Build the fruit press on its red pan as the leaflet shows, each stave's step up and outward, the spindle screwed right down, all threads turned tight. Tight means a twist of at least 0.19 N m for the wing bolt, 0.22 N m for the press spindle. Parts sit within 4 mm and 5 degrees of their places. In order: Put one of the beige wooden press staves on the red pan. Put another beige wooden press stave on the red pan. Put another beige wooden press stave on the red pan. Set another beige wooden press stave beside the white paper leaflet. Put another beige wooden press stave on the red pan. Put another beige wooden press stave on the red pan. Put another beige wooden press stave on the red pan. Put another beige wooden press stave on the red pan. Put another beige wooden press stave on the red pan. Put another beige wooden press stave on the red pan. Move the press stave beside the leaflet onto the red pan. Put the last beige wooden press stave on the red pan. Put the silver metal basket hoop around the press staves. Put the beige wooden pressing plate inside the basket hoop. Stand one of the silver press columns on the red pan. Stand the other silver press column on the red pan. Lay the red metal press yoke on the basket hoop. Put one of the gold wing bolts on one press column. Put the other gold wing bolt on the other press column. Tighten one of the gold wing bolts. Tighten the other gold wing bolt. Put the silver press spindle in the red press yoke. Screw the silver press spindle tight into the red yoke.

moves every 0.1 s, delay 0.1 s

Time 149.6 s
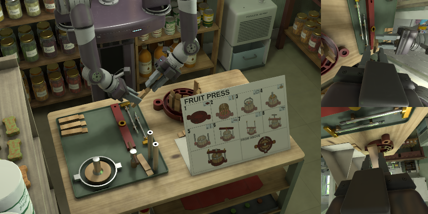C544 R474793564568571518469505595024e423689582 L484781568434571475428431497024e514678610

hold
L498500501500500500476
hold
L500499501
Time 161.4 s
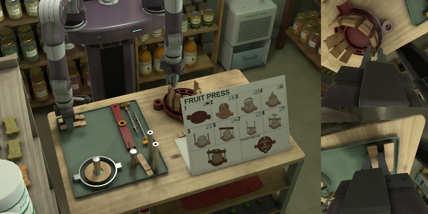C544 R403822553500600500467500594023e403696570 L509797592500600499412501548020e505672608

R500492501 L501495501
R502486502 L500490501
R509482503501500498500 L499483501500499501500
R518481505502500495500 L499478500500498502504
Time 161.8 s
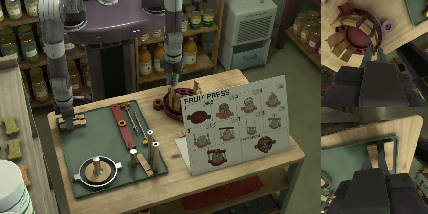C544 R403819553500600500467500594023e403693571 L509795592500600499412501548020e505670610

R534482507503500490500 L497481497499496504500
R549483509504500485500 L494487494498493507500
R560482510505500481500 L490491489497488511500
R565481511505500479500 L487491485496484516500
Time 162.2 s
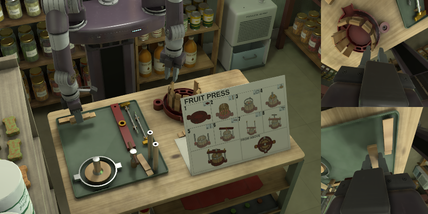C544 R417812556513599504467500594023e407688576 L507788591495600498410496543024e505665615

R566480511505500478500 L482490480496479521500
R566479511506500478500 L478488475497476526500
R565478511506500478500 L477487473499475529500
R563478511505500479500 L478486473501475530500
